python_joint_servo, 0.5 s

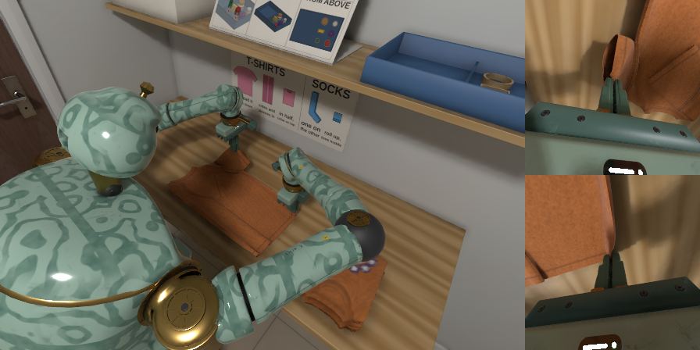R joints 117 28 -107 96 -118 88 -49, 591 -126 41, 17 -1 -99, 99 1 17, 3. L joints 95 29 -63 83 121 -134 7, 631 187 97, 10 1 -100, -100 0 -10, 2. Torso joints 168. Base. Camera 50 -423 732, 57 46 -67, 66 -75 4
right.servo_j([2.047, 0.497, -1.865, 1.670, -2.051, 1.542, -0.859])
right.gripper.move(0.003)
left.servo_j([1.655, 0.513, -1.093, 1.444, 2.109, -2.338, 0.116])
left.gripper.move(0.002)
torso.move(0.168)
base.move(0.000, 0.000, 0.000)

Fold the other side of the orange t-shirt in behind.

right.servo_j([2.075, 0.554, -1.870, 1.855, -2.172, 1.518, -0.691])
right.gripper.move(0.000)
left.servo_j([1.708, 0.659, -1.156, 1.770, 2.214, -2.317, 0.313])
left.gripper.move(0.000)
